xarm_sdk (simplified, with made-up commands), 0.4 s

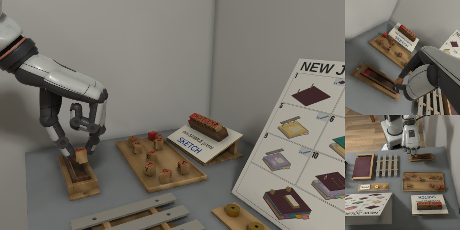R 475 22 86, 5 0 -100, 95 -31 5, 7, tips 21 45 176, 23 82 178, 9 64 89, -14 61 79, -31 60 72. Base. Camera 223 -442 295, 72 64 -27, 66 -75 2
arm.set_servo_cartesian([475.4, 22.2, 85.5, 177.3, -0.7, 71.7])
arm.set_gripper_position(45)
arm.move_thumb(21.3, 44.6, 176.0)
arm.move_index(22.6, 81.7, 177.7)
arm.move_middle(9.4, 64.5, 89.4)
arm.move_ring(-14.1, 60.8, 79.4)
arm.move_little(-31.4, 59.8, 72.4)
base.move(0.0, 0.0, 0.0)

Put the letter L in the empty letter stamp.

arm.set_servo_cartesian([469.2, 23.1, 73.8, 177.7, -0.2, 68.9])
arm.set_gripper_position(0)
arm.move_thumb(23.9, 66.0, 169.5)
arm.move_index(26.3, 61.7, 170.4)
arm.move_middle(9.3, 64.4, 89.2)
arm.move_ring(-14.3, 61.1, 79.0)
arm.move_little(-30.9, 59.8, 72.6)
base.move(0.1, 0.0, 0.0)
